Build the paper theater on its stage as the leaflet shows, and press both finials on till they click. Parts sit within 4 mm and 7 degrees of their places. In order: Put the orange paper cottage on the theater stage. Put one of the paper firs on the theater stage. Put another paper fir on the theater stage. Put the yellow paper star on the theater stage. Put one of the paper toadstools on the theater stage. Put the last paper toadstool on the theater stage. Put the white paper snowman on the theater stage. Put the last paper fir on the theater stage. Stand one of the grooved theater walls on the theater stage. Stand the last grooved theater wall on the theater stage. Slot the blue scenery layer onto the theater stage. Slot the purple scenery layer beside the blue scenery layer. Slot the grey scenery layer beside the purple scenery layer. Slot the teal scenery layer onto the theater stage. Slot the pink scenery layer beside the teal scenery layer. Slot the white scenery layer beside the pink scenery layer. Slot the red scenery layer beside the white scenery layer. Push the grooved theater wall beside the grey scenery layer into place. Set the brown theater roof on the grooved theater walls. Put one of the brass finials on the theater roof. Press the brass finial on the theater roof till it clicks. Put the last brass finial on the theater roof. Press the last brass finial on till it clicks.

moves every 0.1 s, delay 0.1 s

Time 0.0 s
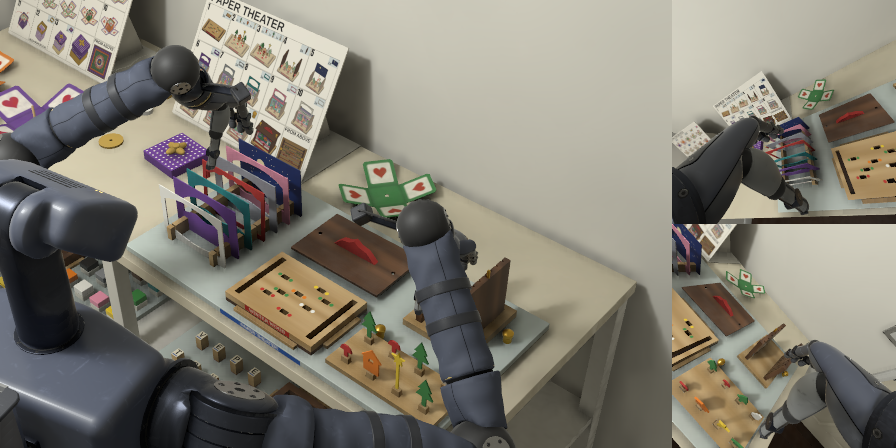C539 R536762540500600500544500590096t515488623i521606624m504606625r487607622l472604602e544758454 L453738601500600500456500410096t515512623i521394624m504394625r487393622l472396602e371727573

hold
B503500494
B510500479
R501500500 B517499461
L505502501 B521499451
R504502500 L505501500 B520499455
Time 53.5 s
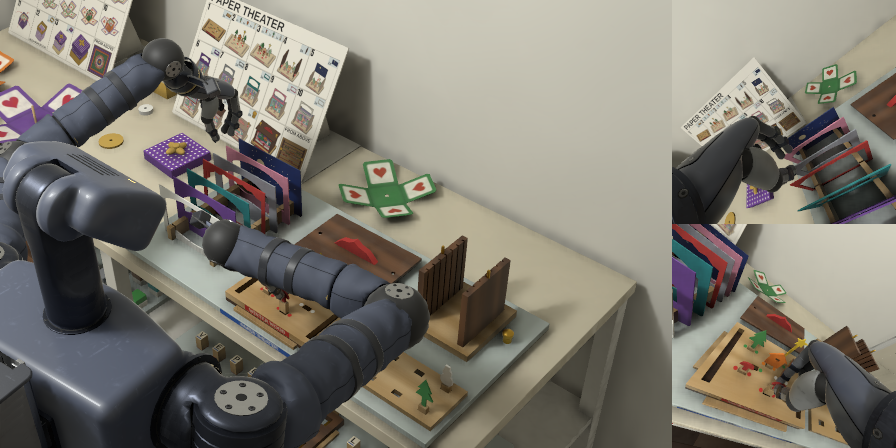C539 R475796573506600507574491566000t515538624i517552626m506545562r490542556l478542551e519747505 L444764651500600500434500425016t515469624i523437625m506438625r490460566l479461559e367740587

R499506499
R499505499501500499500
R499505499502500498500
R499505499502500498500
R499503499
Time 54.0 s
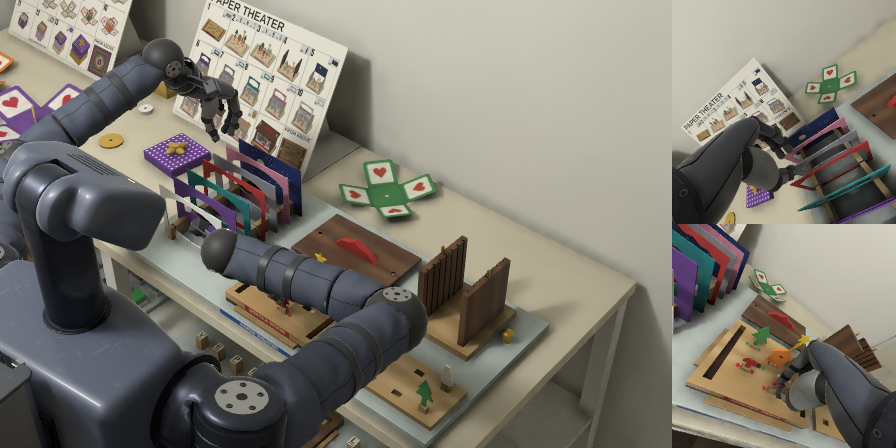C539 R475799573508599509574488566000t515538624i517552626m506545562r490542556l478542551e519749505 L444765651500600500434500425016t515469624i523437625m506438625r490460566l479461559e367740587

hold
hold
R500501500t501504499i501496499r500501500
Rt500501500i500499500r500501500
R500501500t500499500i500501500r500499500
Rt500497500i500502500r500499500
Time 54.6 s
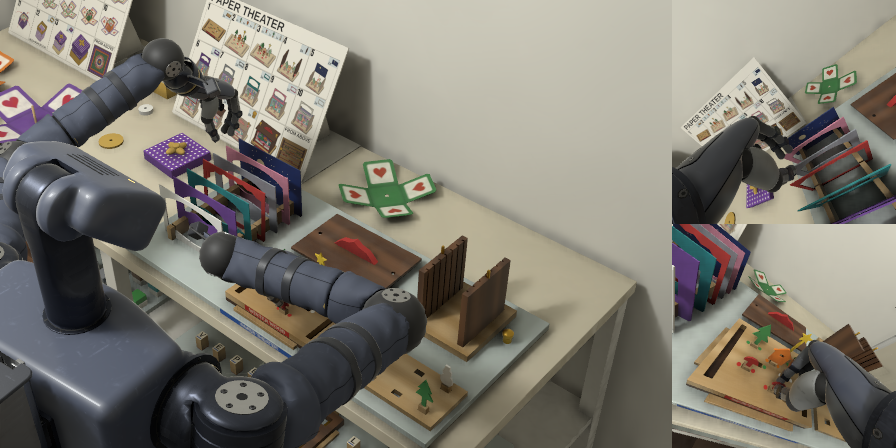C539 R475799573508599509574488566000t515538624i516553626m506545562r490543556l478542551e518749505 L444764651500600500434500425016t515469624i523437625m506438625r490460566l479461559e367740587

Rt500496500i499504500
Rt500495500i498511500m500499502r500500502l500499501
Rt500495500i498514499m500499506l500499503
Rt500498500i499508499m500500507r500499506l501498506
Rt500501500i500502500m500500506r500499504l500499504
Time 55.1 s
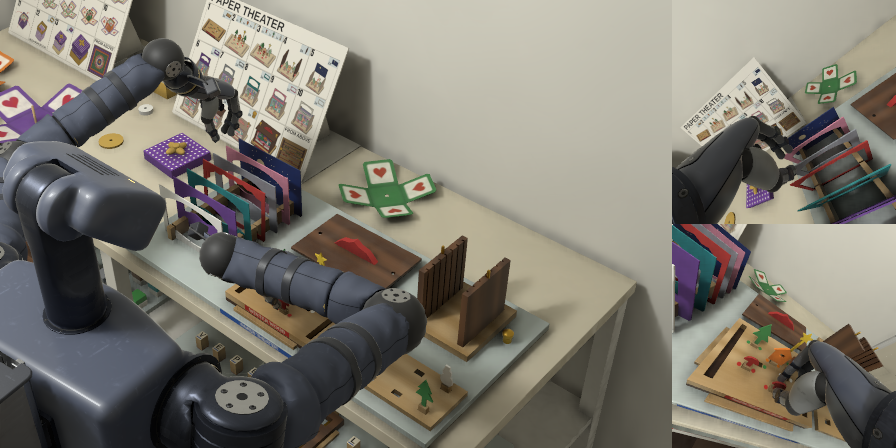C539 R475800573508599509574488566006t515531624i515561625m507544566r490541558l478541553e518749505 L444765651500600500434500425016t515469624i523437625m506438625r490460566l479461559e367740587

R500498500m500500505
R500492500m500499504r500500502l500500502
R501485499m500500502e503489501
R508477495499500499500m500500502r500500502
R516471490498500499500r500500502l501500501
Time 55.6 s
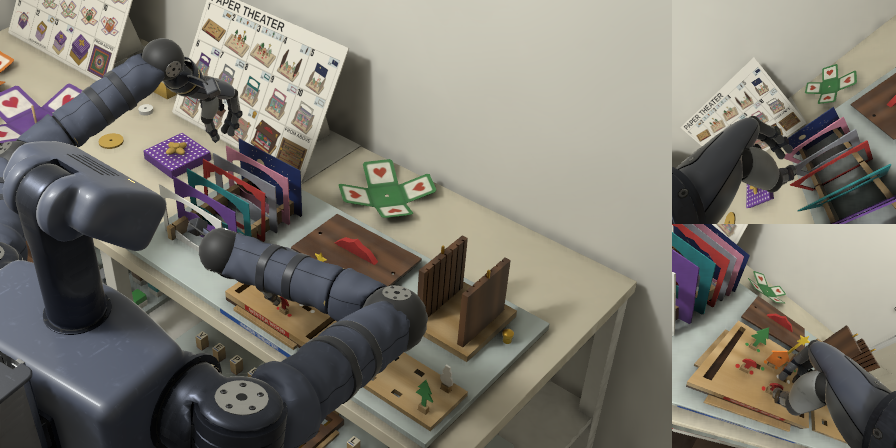C539 R475795572508599509574488566005t515533624i516561626m507543573r490541563l478540557e520745505 L444765651500600500434500425016t515469624i523437625m506438625r490460566l479461559e367740587

R527475483497500498500r500500502
R537482476496500497500r500500502l500500501
R542489474496500497500e530487471
R543494473496500497500l500499501e529488468
R542497473496500497500e528491465
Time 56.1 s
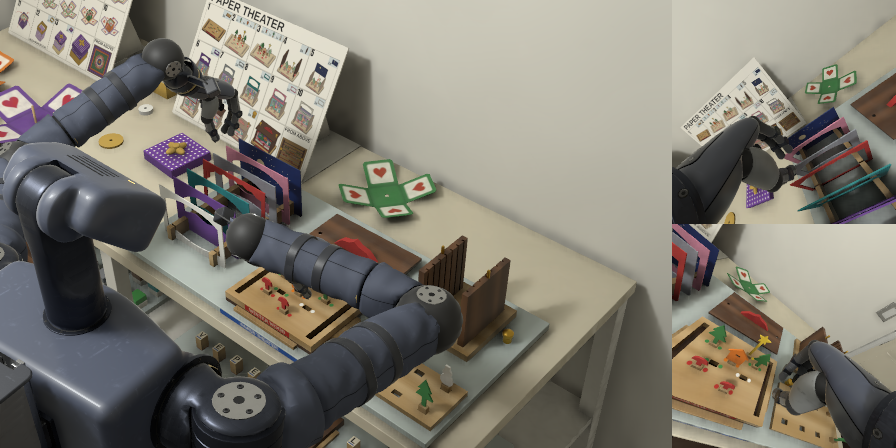C539 R493785561513599503574489567005t515533624i516561626m507543574r490540566l478540559e535738492 L444764651500600500434500425016t515469624i523437625m506438625r490460566l479461559e367740587

R542499473495500497500
R543500473495500497500
R543500472495500497500
R543500472496500497500e518494459
R543501473496500497500e514493461
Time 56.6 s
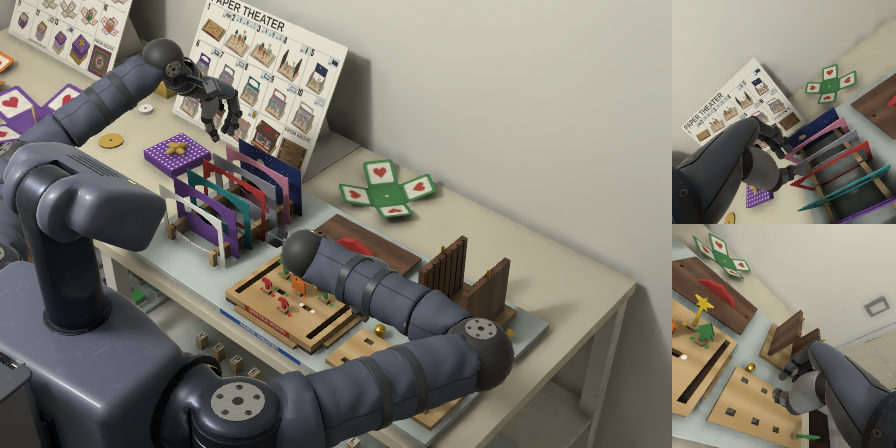C539 R517785546518598495573490568005t515533624i516561626m507543574r490540566l478539559e547736470 L444765651500600500434500425016t515469624i523437625m506438625r490460566l479461559e367740587

R542504473496500497500e512495460
R541507474495500497500
R537511477496500497500
R531516480497501497500
R519522487
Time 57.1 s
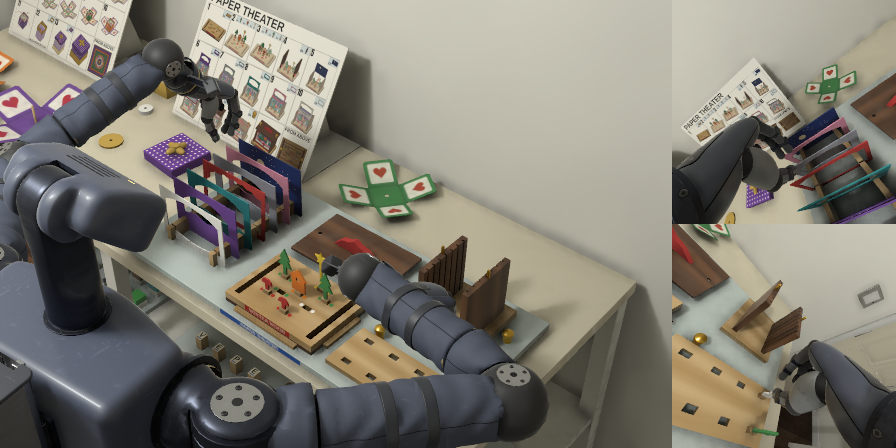C539 R539788532523596488572491568005t515533624i516561626m507543574r490540566l478539559e552736451 L444764651500600500434500425016t515469624i523437625m506438625r490460566l479461559e367740587

R508525495
R502521499
R500514500e500502501
R499507500
R500502501
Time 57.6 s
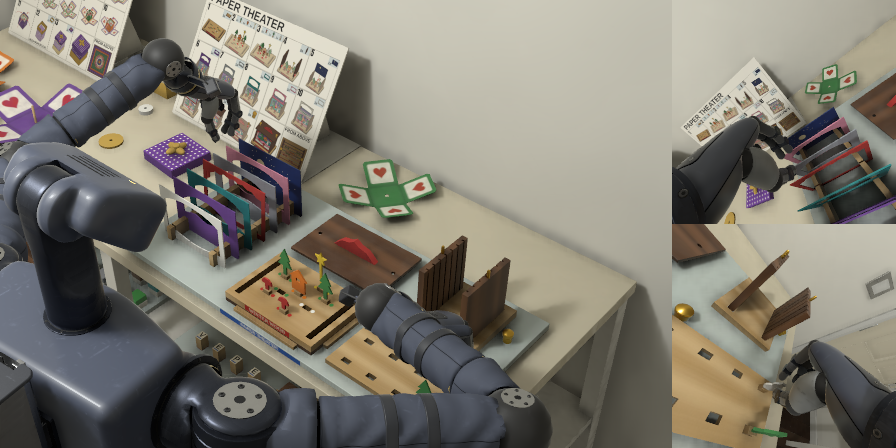C539 R543798530524596487573491568005t515533624i516561626m507543574r490540566l478539559e552739449 L444765651500600500434500425016t515469624i523437625m506438625r490460566l479461559e367740587

R500501500
hold
hold
hold
R500500499499500500500
R500500498t500504500i500495500
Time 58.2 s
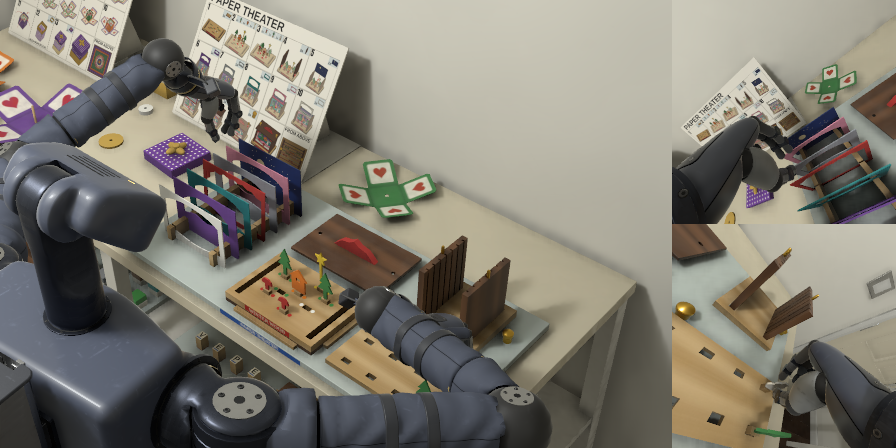C539 R543799530524596486573491568005t515533624i516561626m507543574r490540566l478539559e552739449 L444764651500600500434500425016t515469624i523437625m506438625r490460566l479461559e367740587

Rt500505500i500494500
Ri501494500
Rt500504500i501493500
Rt500504500
Rt500504500
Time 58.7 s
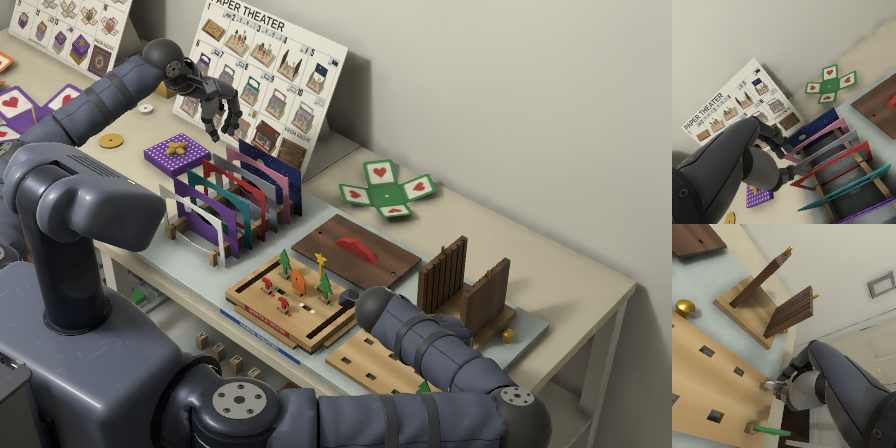C539 R543799529524596486573491568000t515538625i516554626m507543574r490540566l478539559e552739449 L444764651500600500434500425016t515469624i523437625m506438625r490460566l479461559e367740587

Rt500503499i500496499
Rt501507497i501491497m500500497r500500498l501500498
R500499500t501508497i502490496r500500497
R500492500t501510497i502489496m500500497l501501497
R499484500i502491497m500500497r500500497
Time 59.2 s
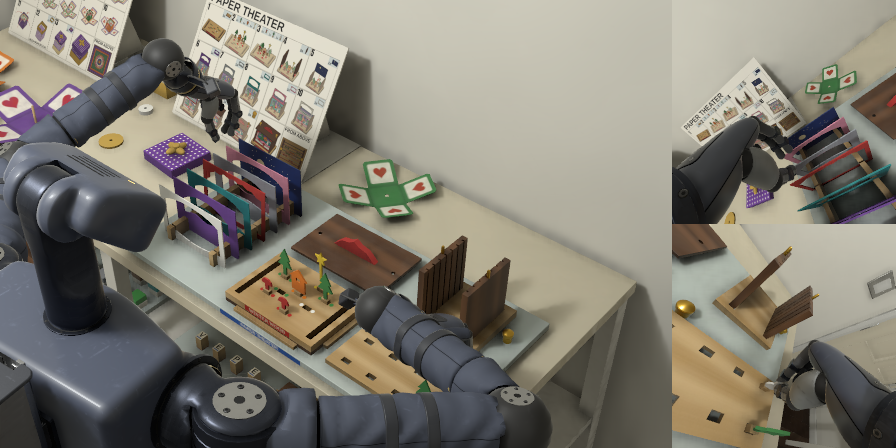C539 R543798529524596486573491568000t515539624i517552625m507543571r490540563l479539557e552738449 L444765651500600500434500425016t515469624i523437625m506438625r490460566l479461559e367740587

R498473501m500500497r500500497l500500498
R496466503m500500497r500500497l500500498
R487467510
R476473519i501490496m500500497r500500497l500501498e496488530
R468481526e493489543
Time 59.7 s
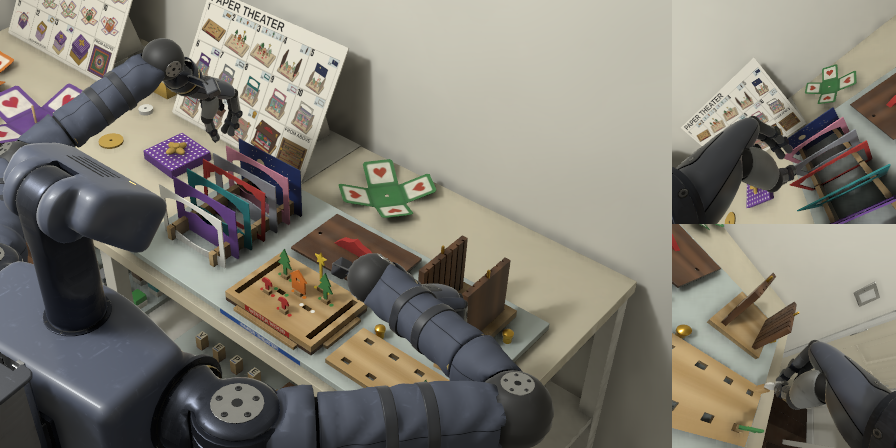C539 R537782534524596486573491568000t515539624i517552626m507543567r490540559l479540554e551733455 L444764651500600500434500425016t515469624i523437625m506438625r490460566l479461559e367740587

R463488530m500500497r500501497l500501498
R460493531
R460496532
R460499531t502509497i501490497m500501498r499501499l500501499e477498548
R459500531e474487546 Le499499500
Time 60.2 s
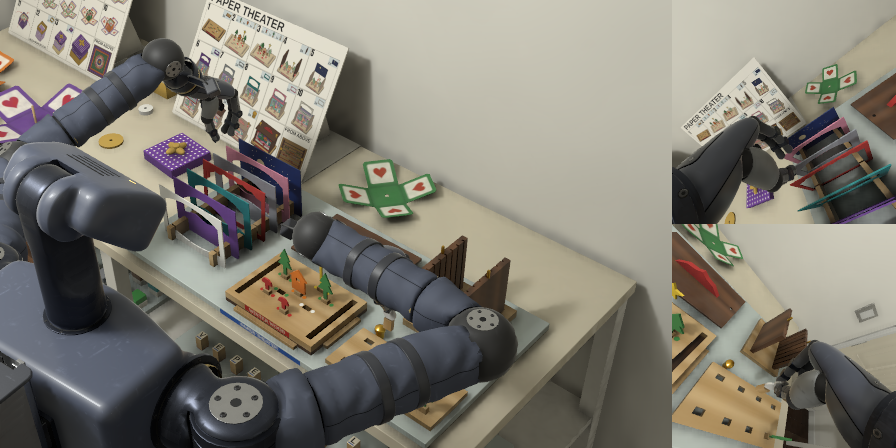C539 R516779550524596486573492568000t515539624i517553626m507544564r490541557l478541552e542731482 L444764651500600500434500425016t515469624i523437625m506438625r490460566l479461559e367740587

R459500531e470479543
R460501531e468484540
R460502532e465492538
R461505531
R465508527
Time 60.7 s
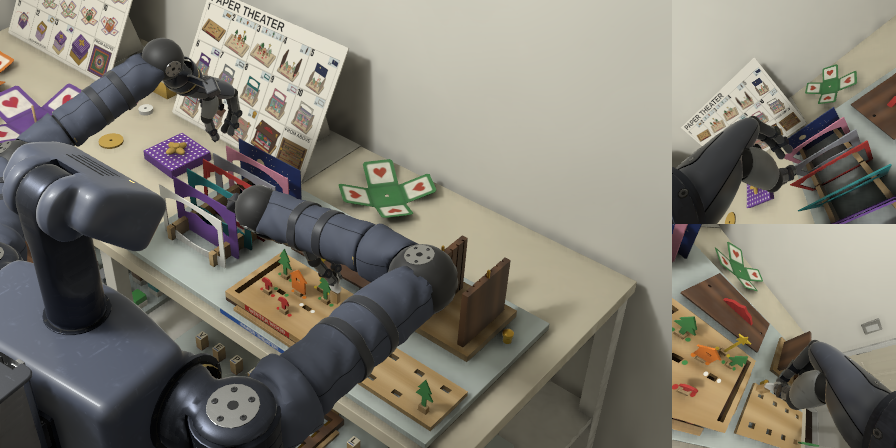C539 R495780566525596486573492568000t515539624i517552626m507544563r490542556l478542551e527725500 L444765651500600500434500425016t515469624i523437625m506438625r490460566l479461559e367740587

R470511523
R480517515
R490521507
R498518502501499500500
R500513500
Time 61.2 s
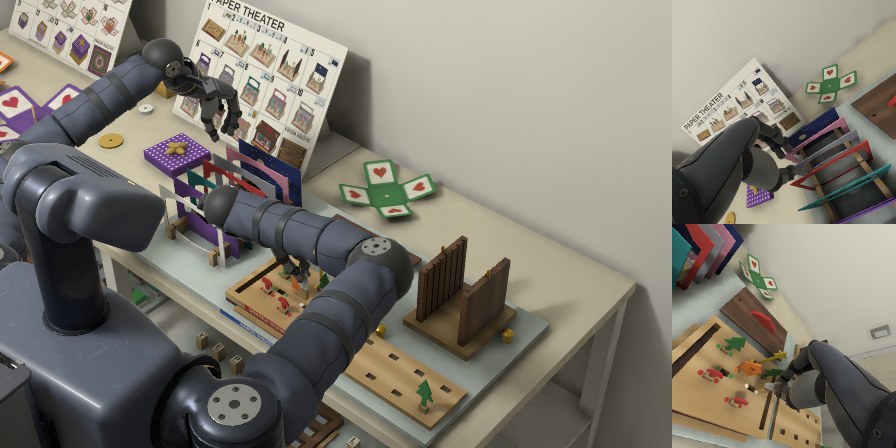C539 R484788575525596485573492568000t515539624i517552626m507544563r490542556l478542551e514730511 L444764651500600500434500425016t515469624i523437625m506438625r490460566l479461559e367740587

R500508499
R500504499
hold
R500501500
hold
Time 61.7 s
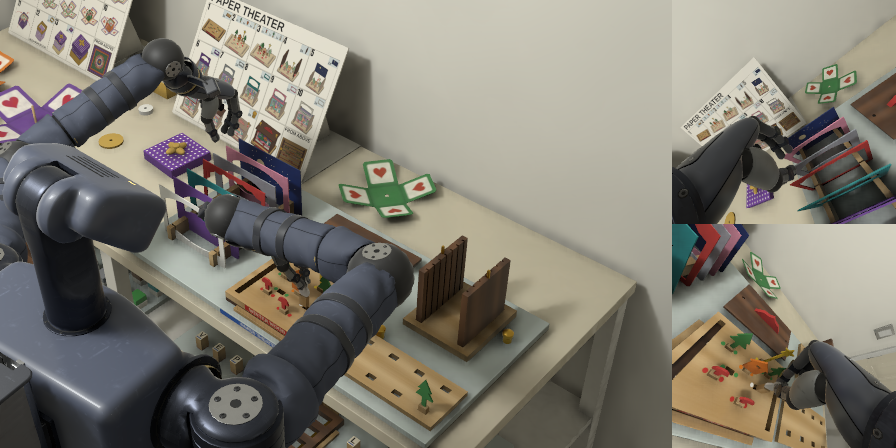C539 R484791575525596486572491569000t515539624i517552626m507544563r490542556l478542551e514733511 L444765651500600500434500425016t515469624i523437625m506438625r490460566l479461559e367740587

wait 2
R501500500500501500500
R503501501500503500500
R503503501500504499500
R502504501
R500505500e498499501
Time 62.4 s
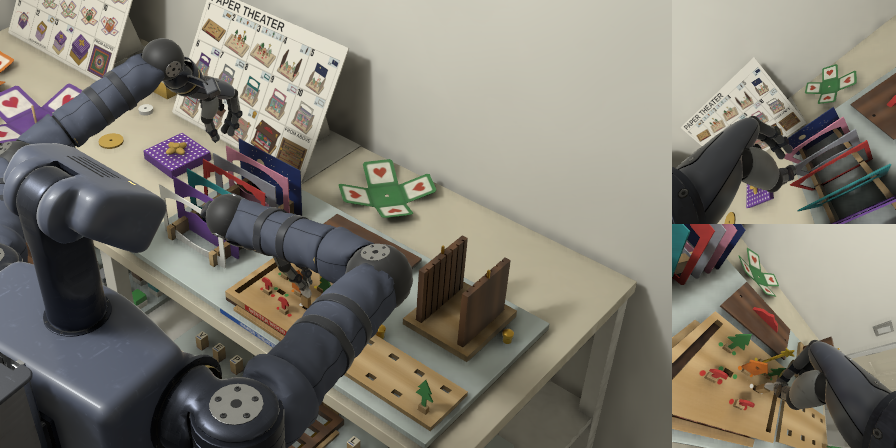C539 R485792575525596485575491566000t515539624i517552626m507544563r490542556l478542551e513734511 L444764651500600500434500425016t515469624i523437625m506438625r490460566l479461559e367740587

R500506500
R500506500
R499506499501500500500
R499505499502500499500
R499505499501500498500
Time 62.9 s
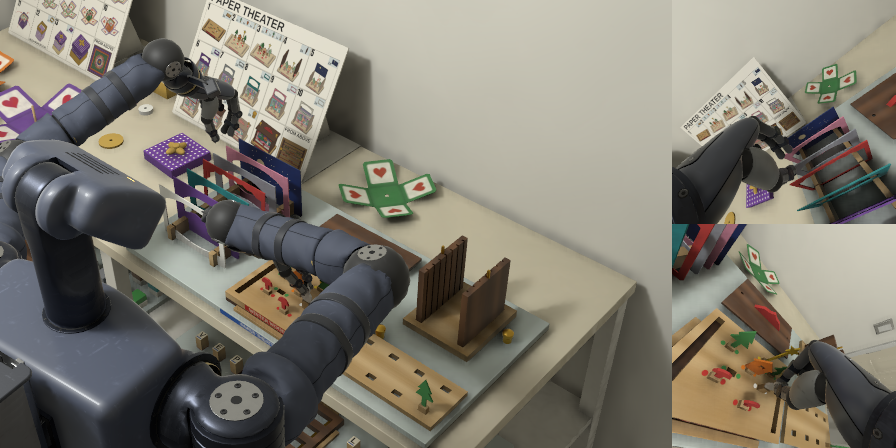C539 R485795575525596486575490566000t515539624i517552626m507544563r490542556l478542551e512735512 L444765651500600500434500425016t515469624i523437625m506438625r490460566l479461559e367740587

R499505499501500498500
R499503500
hold
hold
R500501499t502509497i501493497r500501500
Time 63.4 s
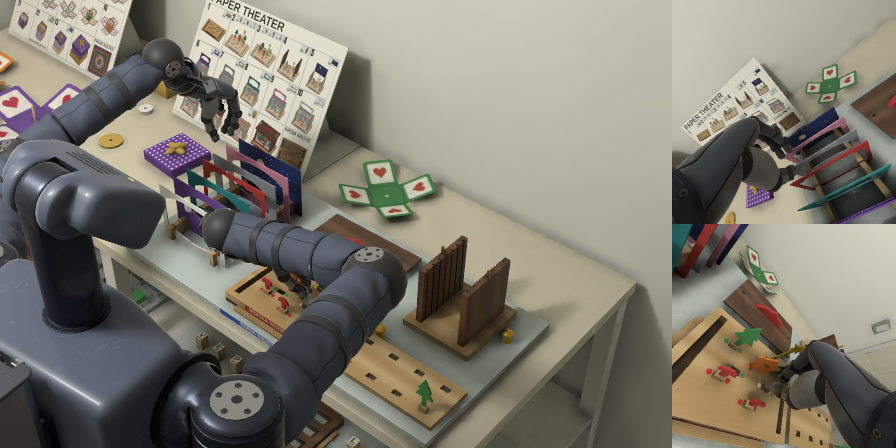C539 R484797575527595487575487565000t515539624i517552626m507544563r490542556l478542551e512736512 L444765651500600500434500425016t515469624i523437625m506438625r490460566l479461559e367740587

Rt501504499i501497499
Rt500499500i500501500r500499500
Rt500499500i500503501r500499500
Rt500498500i499504501
Rt500497499i499505500
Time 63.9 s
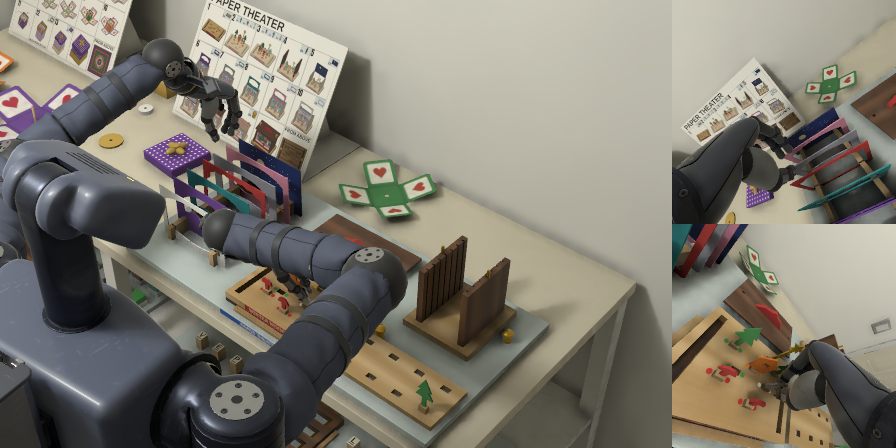C539 R484797575527595487575487565000t515536625i517551626m507544563r490541556l478542551e512736512 L444764651500600500434500425016t515469624i523437625m506438625r490460566l479461559e367740587

Rt500494500i498513501m500499504r500500503l501498502
Rt500496500i498512501m500498507r500499503l500499503
Rt501499500i499510500m500499509r500499507l501498505
R500498500l500499504
R500491500t500501500i500500498m500501504
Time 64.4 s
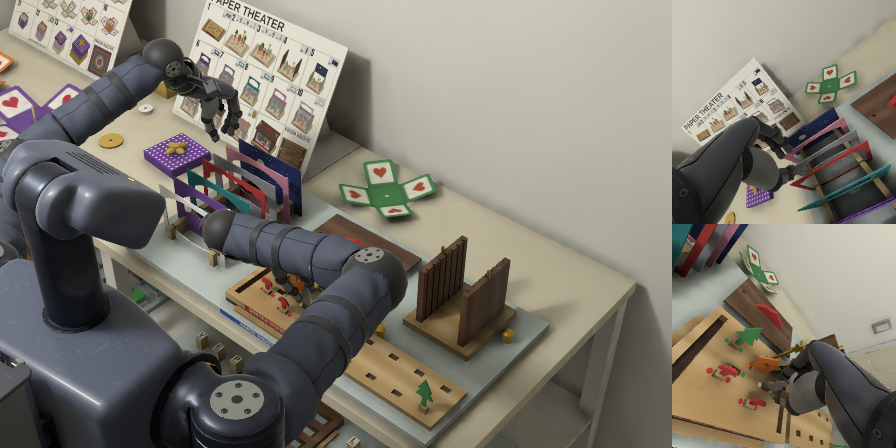C539 R484797575527595487575487565005t515532625i515561628m507543569r490540560l478540554e512736512 L444765651500600500434500425016t515469624i523437625m506438625r490460566l479461559e367740587

R501482500i500499499r500500502l500500502
R501473499m499500502r500500502
R503469496r500500502l500500502
R512473486501500501500e519481487
R522480474502499503500l501500501
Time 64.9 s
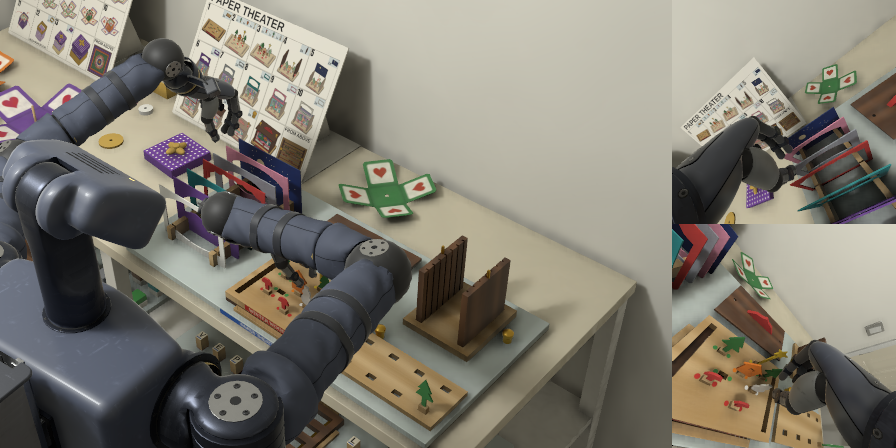C539 R485785574527596488575487565005t515532625i515561626m506543574r490540565l478540559e516728509 L444765651500600500434500425016t515469624i523437625m506438625r490460566l479461559e367740587

R530487464503499504500e540489467
R534492459503499505500e542483459
R536496457503500505500e541484453
R535497457503500505500
R535499457503499505500
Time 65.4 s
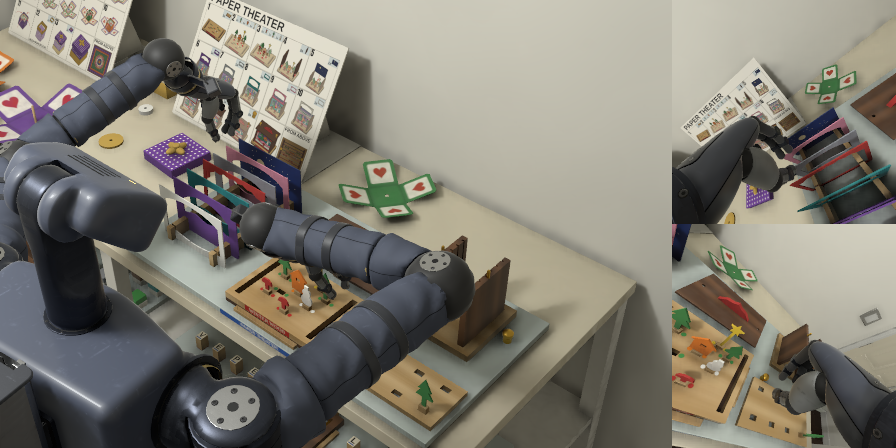C539 R503780554520598494575489566005t515532625i515561626m506543574r490540566l479540559e539722486 L444764651500600500434500425016t515469624i523437625m506438625r490460566l479461559e367740587

R536500457503499505500
R536501457503500506500e527503432
R535502458503500506500e520508430
R534503458503499505500
R533506460503499504500
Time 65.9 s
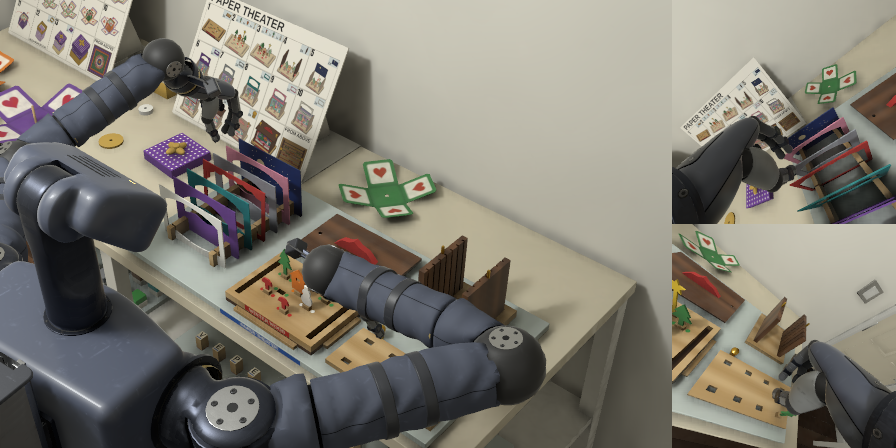C539 R521780531509600501575493566005t515532625i515561626m506543574r490540566l479540559e552726448 L444764651500600500434500425016t515469624i523437625m506438625r490460566l479461559e367740587

R528511467502500504500
R520516476501500503500
R511523487501500501500
R504527496
R500522500
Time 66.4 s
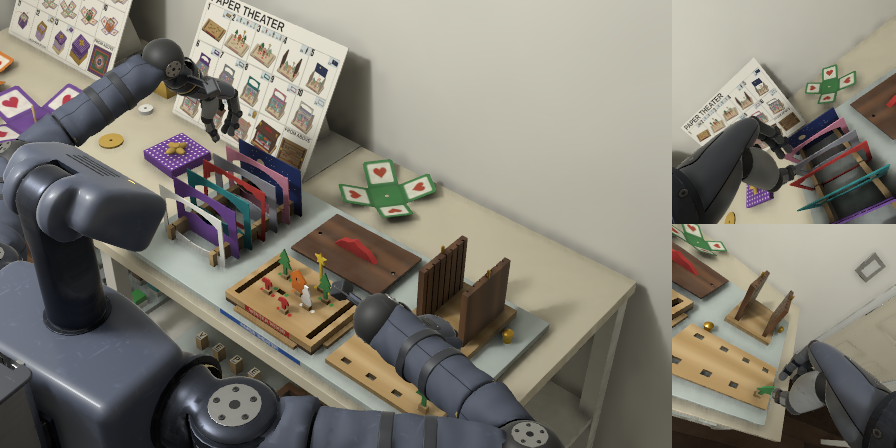C539 R532788518504600504574494567005t515532625i515561626m506543574r490540566l479540559e552731429 L444764651500600500434500425016t515469624i523437625m506438625r490460566l479461559e367740587

R500515500
R500508500
R500503500
hold
hold
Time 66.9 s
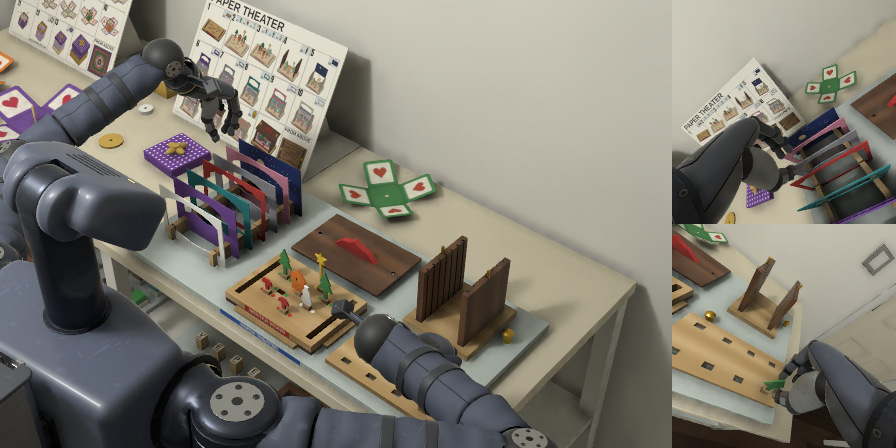C539 R533795518504600505575494566005t515532625i515561626m506543574r490540566l479540559e552734429 L444764651500600500434500425016t515469624i523437625m506438625r490460566l479461559e367740587

R500501501
R501502501t500505500i501495500
Rt500506500i501494500
R500501500t500506500i501494500
Rt500505500i500493500
R500499500t500505500
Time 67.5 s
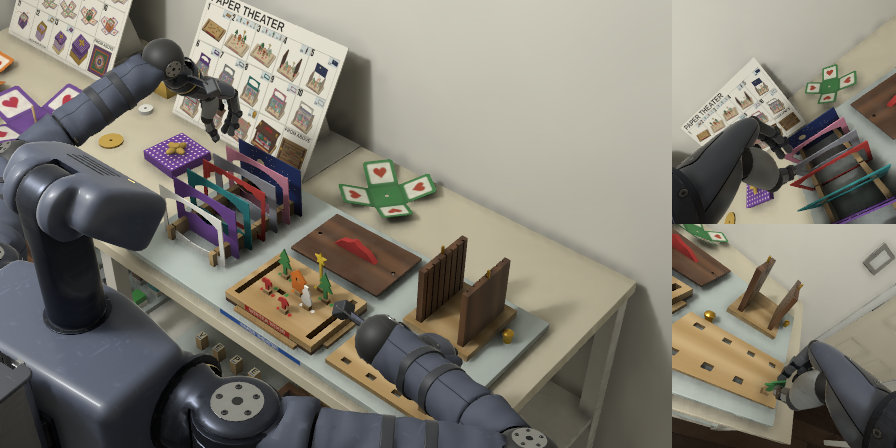C539 R533796518504600505575494566000t515538625i516555626m506543574r490540566l479540559e552734429 L444764651500600500434500425016t515469624i523437625m506438625r490460566l479461559e367740587

R500492500t500503499
R499483500t501508497i501493497m501500498r500500498l500500498e501490499
R496471503500500501500t501509496i502491496m501500497r500500497
R493462509t501510497i502490497m500500497l500500497
R484463518m500500497r500500497
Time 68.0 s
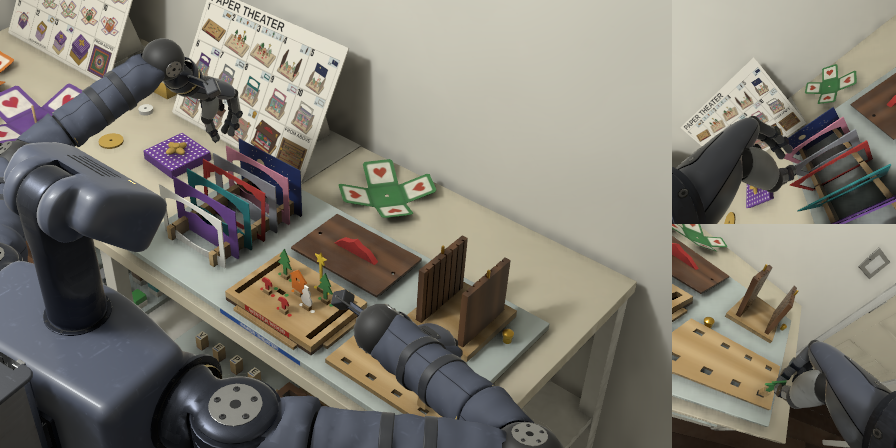C539 R532786519504600505575494566000t515540624i517553625m507543572r490540564l479540557e552729431 L444764651500600500434500425016t515469624i523437625m506438625r490460566l479461559e367740587

R476470527m500500497r500500497l501501498
R470480534m500500497r500500497l501501498e499487555
R468488538e494487560
R467494538m500500497r500501497l500500498e490490559
R466497538
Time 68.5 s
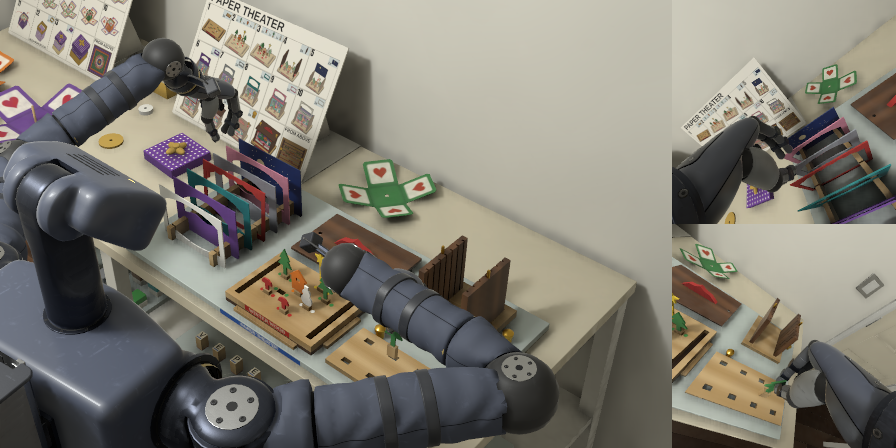C539 R517774536504600504575494566000t515540625i517553626m506543568r490540560l479541554e550722459 L444765651500600500434500425016t515469624i523437625m506438625r490460566l479461559e367740587

R466497538m500500497r500501497l500500498
R466498538
R466499538t502510497m500501498r499501498l500501498e475496549
R465499538
R466498538
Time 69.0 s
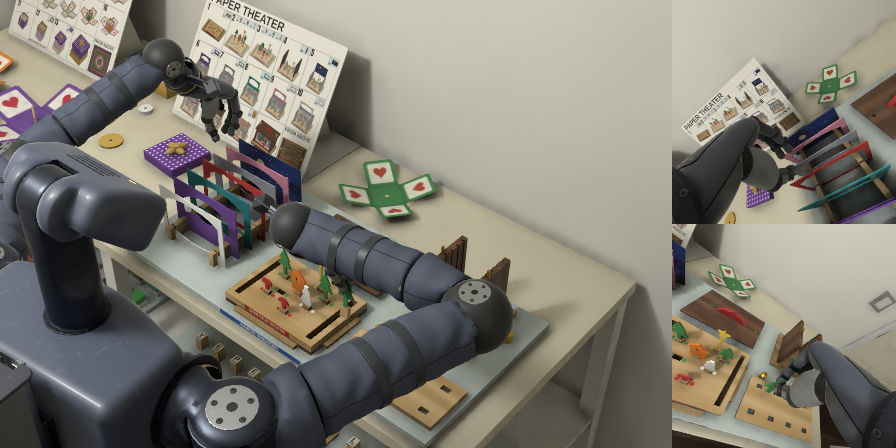C539 R500773554504600504575495566000t515540625i517553626m506544564r490541557l479541552e541721482 L444765651500600500434500425016t515469624i523437625m506438625r490460566l479461559e367740587

R466498538m500501499r500502499
R466501538e466499537
R467504538
R469509536
R472517531
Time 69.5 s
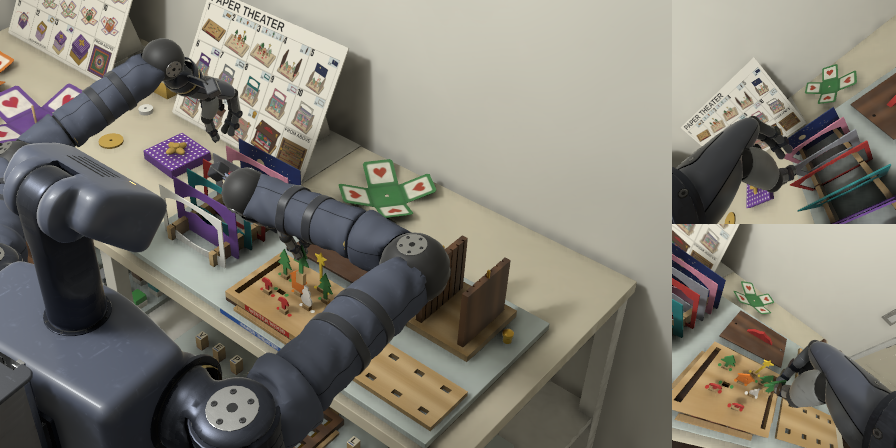C539 R480774577504600504575495566000t515540625i517553626m506545563r490543555l478542551e519723507 L444765651500600500434500425016t515469624i523437625m506438625r490460566l479461559e367740587

R481524521
R490527511501499500500
R497522504
R500515500e499506501
R501508499e499501501
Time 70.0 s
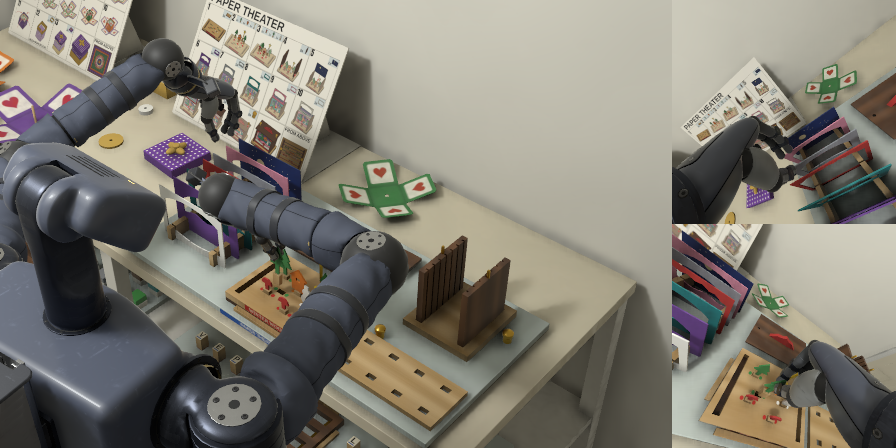C539 R472785586504600504574495567000t515540625i517553626m506545563r490543555l478542551e512729512 L444765651500600500434500425016t515469624i523437625m506438625r490460566l479461559e367740587

R500504500
R500502500
hold
hold
hold
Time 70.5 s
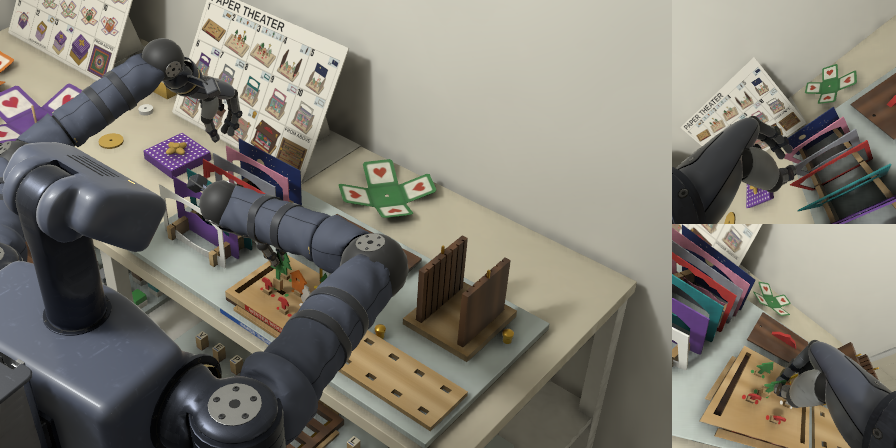C539 R472787586504600505574494567000t515540625i517553626m506545563r490543555l478542551e512730512 L444765651500600500434500425016t515469624i523437625m506438625r490460566l479461559e367740587

hold
R501501500500502499500
R502501500501504498500
R501502499502504499500
R500504499
R500505500
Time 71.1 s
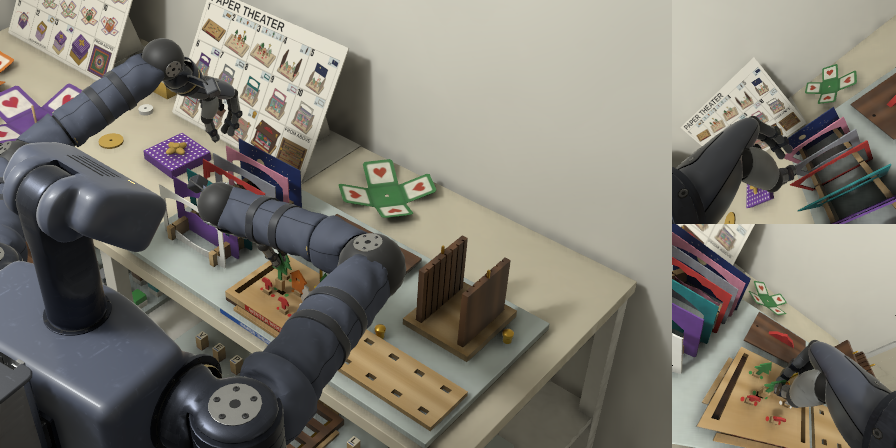C539 R473788585505600506577492563000t515540625i517553626m506545563r490543555l478542551e511731513 L444765651500600500434500425016t515469624i523437625m506438625r490460566l479461559e367740587

R500506500e500509500 Le500500500
R500506499500500499500e501510499
R500506499501500498500e499509500
R499506499502500498500e498507501
R498508498e501507499
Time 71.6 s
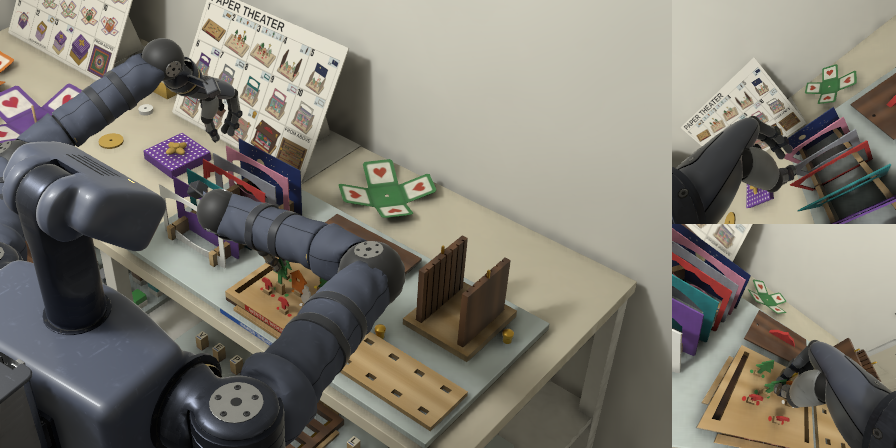C539 R473790586507599507577490563000t515540625i517553626m506545563r490543555l478542551e511734513 L444764651500600500434500425016t515469624i523437625m506438625r490460566l479461559e367740587

R501499500498500501500e500500500
Re500496500
Rt503509497i501490496
hold
hold
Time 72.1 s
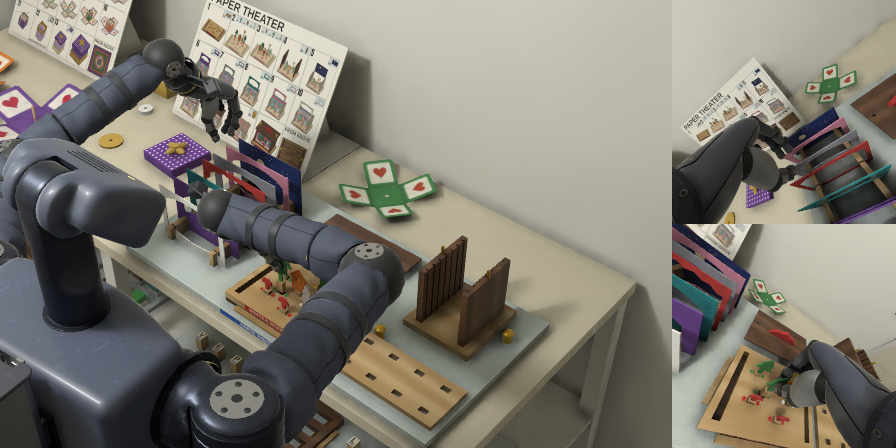C539 R473791585506600506577491563000t515540625i517553626m506545563r490543555l478542551e511734513 L444765651500600500434500425016t515469624i523437625m506438625r490460566l479461559e367739587

hold
R500497500500500501500
R499494499
R498492498502501499500
R496493497505502497500e498503501
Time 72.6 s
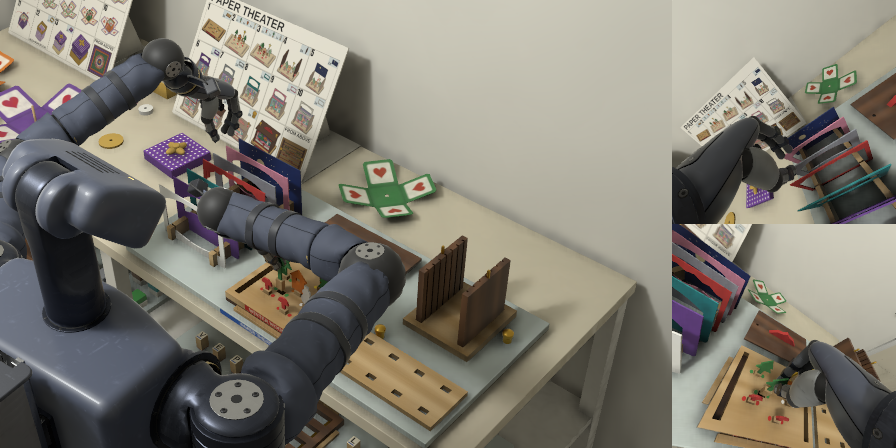C539 R473789585506600506577491563000t515540625i516553626m506545563r490543555l478542551e511733513 L444765651500600500434500425016t515469624i523437625m506438625r490460566l479461559e367739587

R496496498e499508500
R498500499501500499500e499509500
hold
hold
R500501500
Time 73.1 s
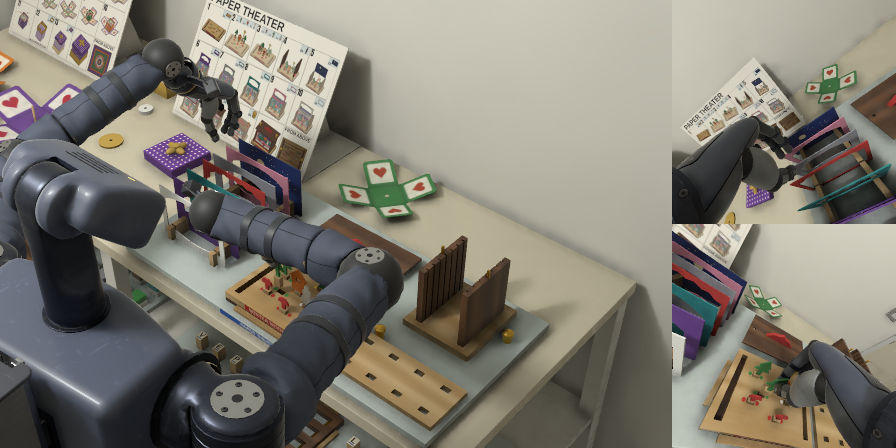C539 R472788585509599510578487561000t515540625i516553626m506545563r490543555l478542551e510736513 L444765651500600500434500425016t515469624i523437625m506438625r490460566l479461559e367739587

hold
hold
hold
R501501499500499500500
R501503499500496500500
R501504499500496500500
